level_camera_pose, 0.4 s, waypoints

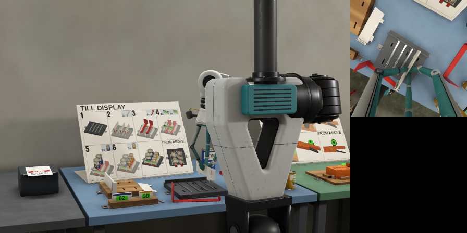R 112 397 1623, -3 100 0, 93 3 36, 0, tips 0 -8 199, 5 3 199, -4 3 199. Base. Camera 1298, 0 14 99, 100 -2 0
R528599656497600500593503536000t500500500i500500500m500500500 B500500500

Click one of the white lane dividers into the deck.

R534604656498600499593502536014t500517493i484485491m515485491 B500501500
